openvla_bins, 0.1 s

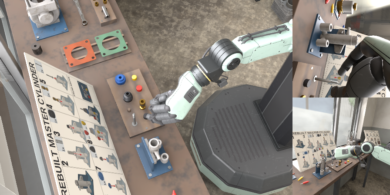R 20 35 993, -76 16 63, -24 83 -51, 15, tips 19 32 148, 21 80 150, 8 52 90, -13 48 79. Camera 985, -1 -49 -87

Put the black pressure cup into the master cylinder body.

126 128 132 129 133 138 33 128 128 128 128 128 128 128 128 128 128 128 128
